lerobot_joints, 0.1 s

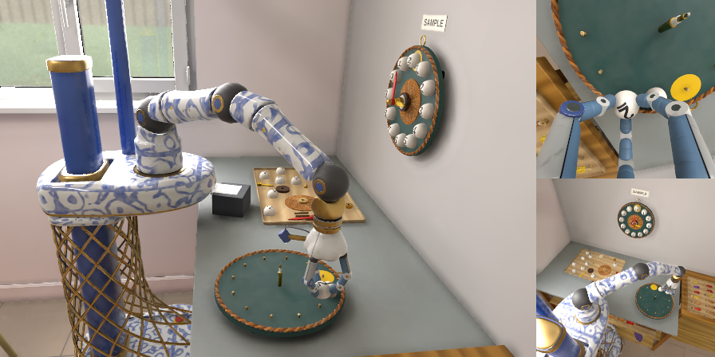R joints 48 69 -6 47 6 64 -93, 465 -490 92, 1 0 -100, 77 64 0, 32, tips 0 -24 146, 22 12 146, -20 12 146. Torso joints 582. Base. Camera 241 -1224 660, 12 92 -38, 99 -12 3
{"j1.pos": 48.2, "j2.pos": 68.7, "j3.pos": -5.9, "j4.pos": 47.3, "j5.pos": 6.5, "j6.pos": 63.8, "j7.pos": -92.7, "grip.pos": 22, "thumb_x.pos": 0.0, "thumb_y.pos": -23.9, "thumb_z.pos": 146.1, "index_x.pos": 21.7, "index_y.pos": 12.4, "index_z.pos": 146.2, "middle_x.pos": -19.7, "middle_y.pos": 11.7, "middle_z.pos": 145.8, "t1.pos": 582.2, "forward.pos": 0.0, "left.pos": 0.0, "turn_left.pos": 0.0}

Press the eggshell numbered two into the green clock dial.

{"j1.pos": 48.2, "j2.pos": 70.9, "j3.pos": -5.9, "j4.pos": 46.8, "j5.pos": 6.6, "j6.pos": 62.0, "j7.pos": -91.8, "grip.pos": 12, "thumb_x.pos": 0.0, "thumb_y.pos": -5.9, "thumb_z.pos": 138.1, "index_x.pos": -2.3, "index_y.pos": -1.6, "index_z.pos": 133.2, "middle_x.pos": 1.4, "middle_y.pos": -0.3, "middle_z.pos": 134.6, "t1.pos": 582.3, "forward.pos": -0.1, "left.pos": -0.1, "turn_left.pos": 0.0}
